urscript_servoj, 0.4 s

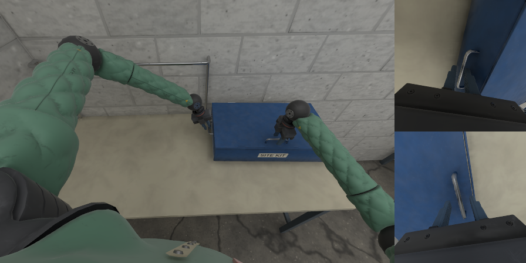R joints 38 32 -45 99 -133 100 114, 781 -176 183, 8 3 -100, -94 -34 -8, 44. L joints 88 40 -127 91 -80 30 62, 807 207 101, 13 -36 -92, 31 -87 38, 19. Torso joints 922. Base. Head 20 49. Camera 141 29 858, 61 23 -76, 34 -94 0
servoj([0.6654, 0.5562, -0.7817, 1.7334, -2.3240, 1.7396, 1.9903]) # right
rq_move(153) # right
servoj([1.5326, 0.7015, -2.2162, 1.5891, -1.3963, 0.5313, 1.0817]) # left
rq_move(212) # left
set_torso([0.922])
set_base([0.000, 0.000, 0.0000])
set_head([0.3506, 0.8510])

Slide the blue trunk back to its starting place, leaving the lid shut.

servoj([0.6589, 0.5534, -0.7859, 1.7213, -2.3311, 1.7231, 1.9848]) # right
servoj([1.5244, 0.6895, -2.2225, 1.5775, -1.4099, 0.5204, 1.1009]) # left
set_base([0.000, 0.000, 0.0007])
